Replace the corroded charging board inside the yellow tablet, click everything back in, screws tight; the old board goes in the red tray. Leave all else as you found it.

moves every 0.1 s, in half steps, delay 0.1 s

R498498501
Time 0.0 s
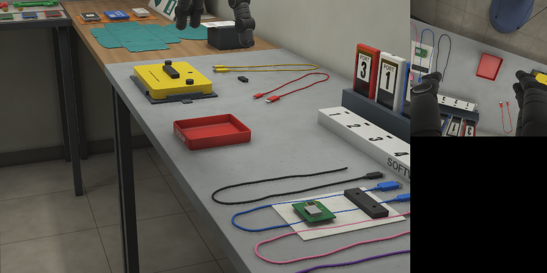C522 R505548498501600500446500584152t500408677i515590678m485590678e455446400

B500502504
B500507515
R495496503 B500514529
B499521543
B499527554
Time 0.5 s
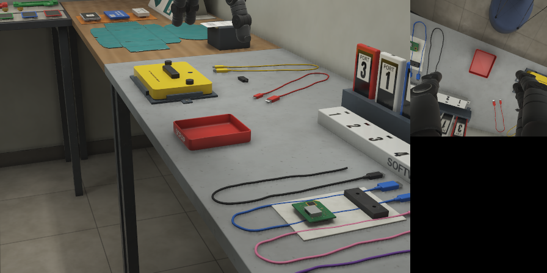C522 R503548512500600501441500581152t500408677i515590678m485590678e458446408

B498532564
B498536572
B497536575
B497537576
B498535573
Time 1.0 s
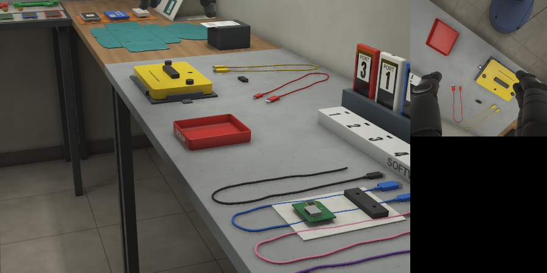C522 R486548562500600500425500566152t500408677i515590678m485590678e465446453

B499532566
B499529558
B499523545
B499516533
B500508518
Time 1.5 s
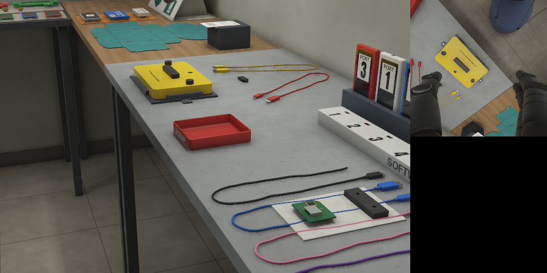C522 R457548609501600500412500547152t500408677i515590678m485590678e462446496

R501498496
hold
hold
hold
hold
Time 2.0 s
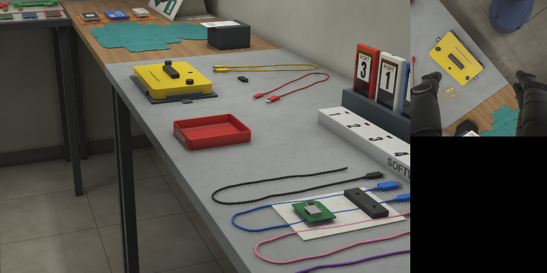C522 R455548613500600501411500545152t500408677i515590678m485590678e462446502

hold
hold
hold
hold
hold
hold
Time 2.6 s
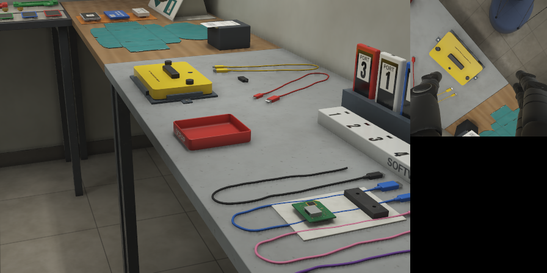C522 R454548613500600501411500545152t500408677i515590678m485590678e462446502

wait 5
R504502493t500505500i500495500m500495500
R514506485500498500500t500512500i500488500m500488500
R527512474500496500500t500511500i500489500m500489500
R537516466500494500500t500510499i500490499m500490499
R545522457500494500500t500507499i500489499m500489499e501508463
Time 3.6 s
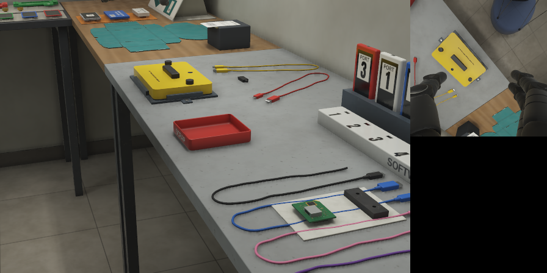C522 R459550609500600501410500543136t500420677i515578679m485578679e463448499

R555526451500492500500t500506500i500489500m500489500e496504458
R561528445500490498500t500506500i500488500m500488500
R568534438500490498500t500507500i500487500m500487500e503518451
R573536437499490498500t500508500i500488500m500488500e494508455
R573534437499490498500t500508500i500488500m500488500e500514459
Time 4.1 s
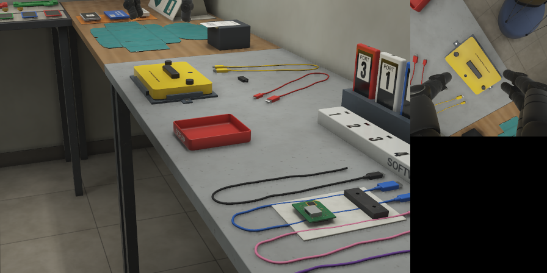C522 R476559595499600501407499536107t500431677i515560678m485560678e464452487

R567534442500490498500t500508500i500488499m500488499e510526459
R563536445500490498500t500509500i500488494m500488494e515532463
R550542454499492498500t500510500i500488489m500488489e521534474
R537550466499492498500t500510500i500487484m500487484
R519554482499494498500t500510499i500489488m500489488
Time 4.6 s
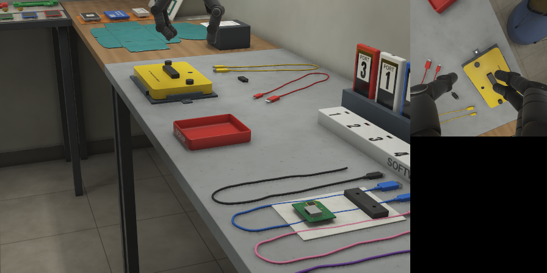C522 R492569581499600501404499528073t500444677i515540670m485540670e466458477

R506556491499494498500t500512491i500490493m500490493
R499550496499494498500t500512487i500490498m500490498
R497542497500496500500t500512484i500494499m500494499
R496534499500498500500t500511490i500495500m500495500
R498528500500498500500t500508495i500496500m500496500
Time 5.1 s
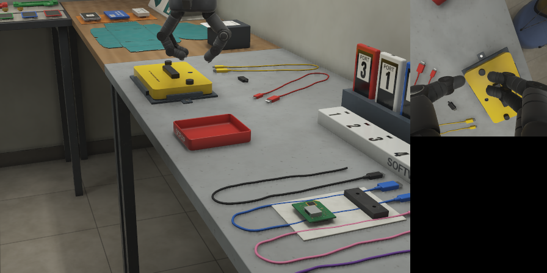C522 R494582580500600500403500523041t500462664i515526660m485526660e471464477

R498520500t500506499
R498512500t500505500
R496504499t500506500
Rt500504499i500499500m500499500
Rt500507497i500495498m500495498
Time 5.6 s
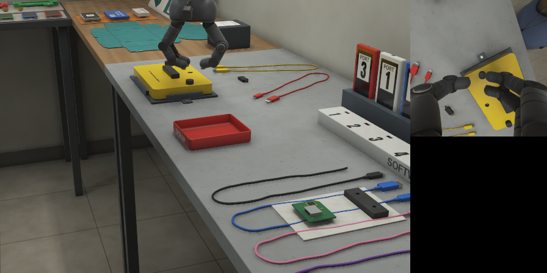C522 R494588580500600500402500522026t500474659i515522660m485522660e473467478

Rt500501500i500499500m500499500
Rt500501501i500501501m500501501
Ri500503501m500503501
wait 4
R496494499
R494494501
hold
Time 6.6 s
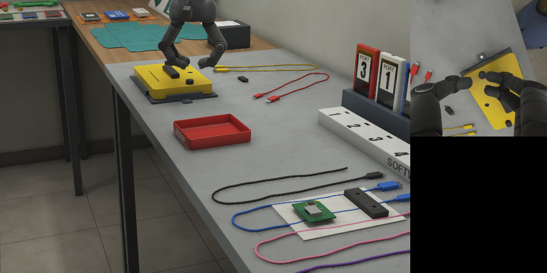C522 R494588580500600500402500522023t500477659i515522660m485522660e473467477

hold
hold
R497500497500538500500
R497504497500578498500
R494508499500598498500
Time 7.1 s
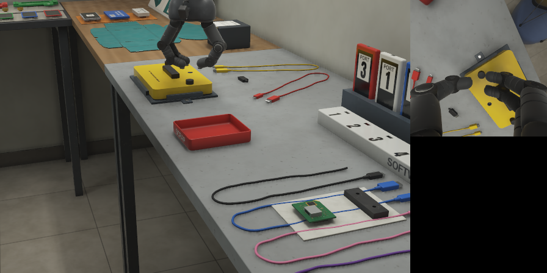C522 R494588579500600500408500539023t500477659i515522660m485522660e473468477

R494506501500600500500
R492506500500598500500
R494506499498596500500
R492508498498600500500
R494506501500598500500
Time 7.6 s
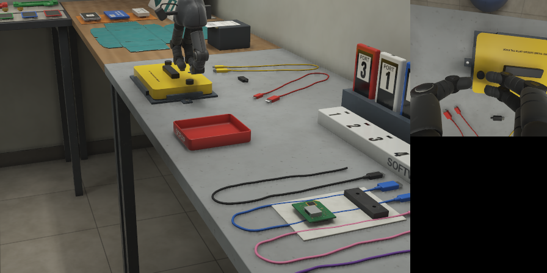C522 R493590579500600500473500596023t500477659i515522660m485522660e477475475

R492506500500598500500
R492506500500598500500
R491506502499600498500
R493506502499598498500
R496510501500578500500e508516502
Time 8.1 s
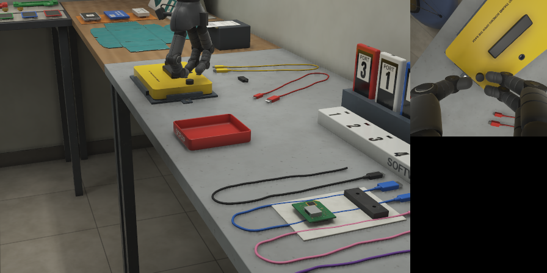C522 R491593580500600500558500581023t500477659i515522660m485522660e481481474

R496516499500540500500e502504500
R496516499e497490503
R496514499e496488507
R498508500e497492503
R498502500
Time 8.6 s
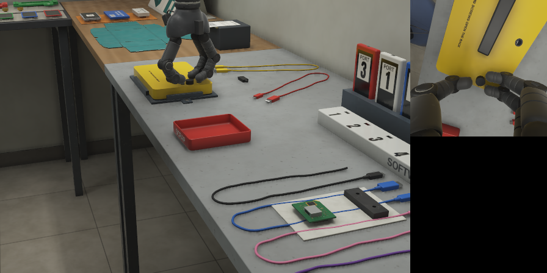C522 R491597580500600499577500563023t500477659i515522660m485522660e481480476

R498500500
hold
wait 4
R499498498
R499500498
hold
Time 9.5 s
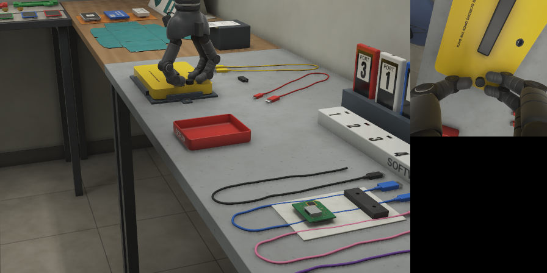C522 R491598580500600500577500563023t500477659i515522660m485522660e480480477

R496500499
hold
Rt500499500
Ri500500501
Rm500500501
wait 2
R498496500t500505500i500495500m500495500
R498494500
R498494500t500505500i500495500m500495500
Rt500503500i500495500m500495500
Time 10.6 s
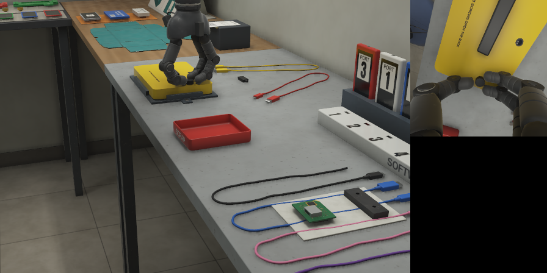C522 R491598580500600500577500563015t500480658i515518660m485518660e480480476

Rt500503500i500495500m500495500
R499498498500498500500t500503500i500495500m500495500
Rt500499500i500499500m500495500
R497498497500496500500t500503498i500497498m500498498
R497498497500492500500t500510493i500491495m500492495
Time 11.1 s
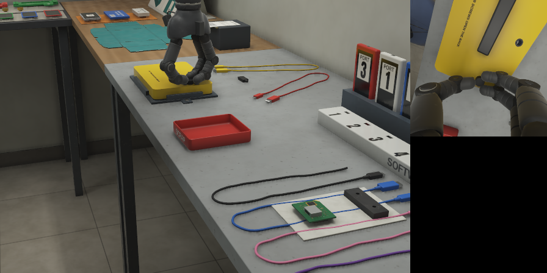C522 R491598580500600500577500564009t500482659i515514660m485513661e480479476

R497498497500486500500t500517489i500485491m500487491
R497498497500474500500t500518489i500483490m500485491
R499498498500460500500t500519489i500482490m500484491
R499498498500436500500i500481490
R499498498500414500500e493484504
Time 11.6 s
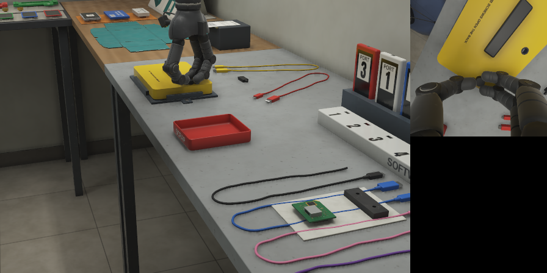C522 R492598580500600500563500577006t500485658i515514660m485512660e480479476

R499498498500404500500i500481489
R499498498500402500500
R499498498500402502500
R498498500500400502500
R498498500500398500500e491476512
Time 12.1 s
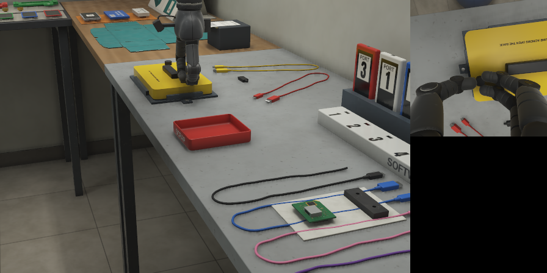C522 R492598580500600500486500599006t500485658i515515661m485512660e477473478

R498498500500398500500
R498500500500396500500
R498500500502398500500
R498500500502396500500e488478514
R498500500500396500500
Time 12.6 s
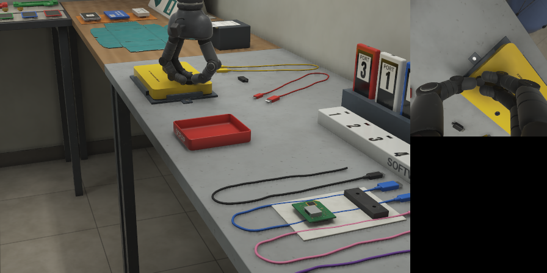C522 R492597580500600500409500541006t500485658i515514661m485512660e474467481

R498500500500396500500
R496500499500398500500
R496500499502398500500
R496500499502398500500
R496500499502398500500e485476519
